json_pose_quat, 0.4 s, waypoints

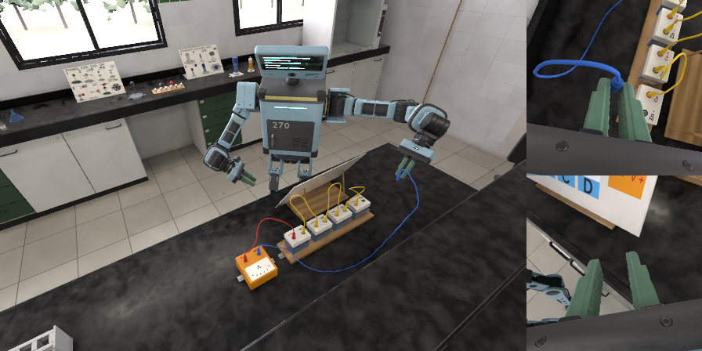R 465 -143 129, 1 82 -57, 100 -1 0, 26. L 564 457 320, 44 -42 -79, -68 -73 1, 10. Base. Camera 1411 96 956, -76 -15 -63, -17 98 -3
{"right": {"position": [0.465, -0.143, 0.129], "rotation": [0.327, -0.627, -0.625, -0.331], "gripper": 0.026}, "left": {"position": [0.564, 0.457, 0.320], "rotation": [0.121, 0.882, -0.345, 0.298], "gripper": 0.010}, "base": [0.000, 0.000, 0.000]}

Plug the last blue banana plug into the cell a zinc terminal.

{"left": {"position": [0.503, 0.413, 0.223], "rotation": [0.198, 0.790, -0.521, 0.253], "gripper": 0.000}}
